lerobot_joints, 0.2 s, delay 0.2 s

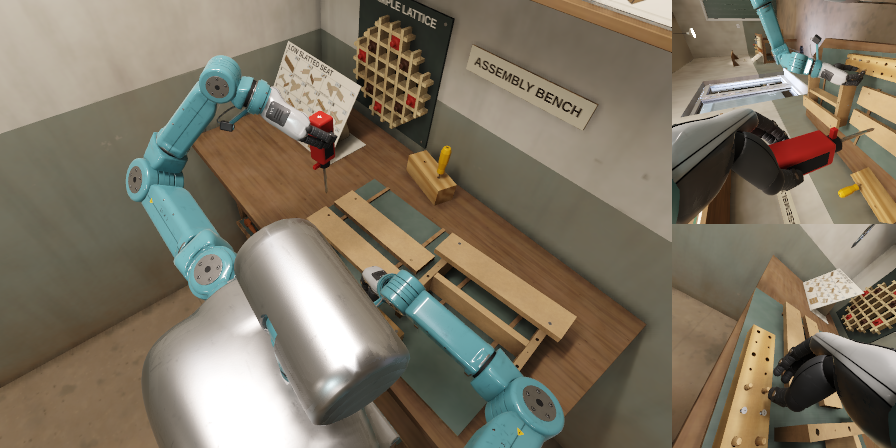R joints 77 2 -86 102 52 -65 33, 362 157 92, 0 0 -100, 37 93 0, 17, tips 15 31 124, 24 63 126, 6 62 125. L joints 119 96 -61 115 124 -76 -73, 379 382 451, 79 5 -62, -7 100 0, 36, tips 16 -21 124, 24 -72 126, 6 -71 125. Torso joints 315. Base. Camera -1 -179 959, 38 51 -77, 80 -60 0
{"right_j1.pos": 77.1, "right_j2.pos": 2.5, "right_j3.pos": -86.3, "right_j4.pos": 102.3, "right_j5.pos": 51.9, "right_j6.pos": -64.7, "right_j7.pos": 32.7, "right_grip.pos": 18, "right_thumb_x.pos": 15.0, "right_thumb_y.pos": 30.9, "right_thumb_z.pos": 124.1, "right_index_x.pos": 23.7, "right_index_y.pos": 63.1, "right_index_z.pos": 125.7, "right_middle_x.pos": 6.2, "right_middle_y.pos": 62.5, "right_middle_z.pos": 125.1, "left_j1.pos": 118.9, "left_j2.pos": 95.6, "left_j3.pos": -61.2, "left_j4.pos": 114.6, "left_j5.pos": 124.3, "left_j6.pos": -76.0, "left_j7.pos": -72.6, "left_grip.pos": 37, "left_thumb_x.pos": 15.6, "left_thumb_y.pos": -21.1, "left_thumb_z.pos": 123.8, "left_index_x.pos": 23.6, "left_index_y.pos": -72.4, "left_index_z.pos": 125.7, "left_middle_x.pos": 6.5, "left_middle_y.pos": -71.2, "left_middle_z.pos": 125.1, "t1.pos": 314.8, "forward.pos": 0.0, "left.pos": 0.0, "turn_left.pos": 0.0}

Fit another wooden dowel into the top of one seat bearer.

{"right_j1.pos": 74.2, "right_j2.pos": 3.1, "right_j3.pos": -88.4, "right_j4.pos": 101.1, "right_j5.pos": 48.8, "right_j6.pos": -62.3, "right_j7.pos": 32.2, "right_grip.pos": 18, "right_thumb_x.pos": 14.9, "right_thumb_y.pos": 30.7, "right_thumb_z.pos": 124.1, "right_index_x.pos": 23.6, "right_index_y.pos": 63.1, "right_index_z.pos": 125.7, "right_middle_x.pos": 6.2, "right_middle_y.pos": 62.5, "right_middle_z.pos": 125.0, "left_j1.pos": 119.0, "left_j2.pos": 95.6, "left_j3.pos": -61.1, "left_j4.pos": 114.6, "left_j5.pos": 124.4, "left_j6.pos": -76.1, "left_j7.pos": -72.5, "left_grip.pos": 21, "left_thumb_x.pos": 19.6, "left_thumb_y.pos": -57.0, "left_thumb_z.pos": 111.1, "left_index_x.pos": 21.4, "left_index_y.pos": -51.9, "left_index_z.pos": 119.9, "left_middle_x.pos": 5.6, "left_middle_y.pos": -52.9, "left_middle_z.pos": 117.9, "t1.pos": 314.8, "forward.pos": 0.0, "left.pos": 0.1, "turn_left.pos": 0.0}
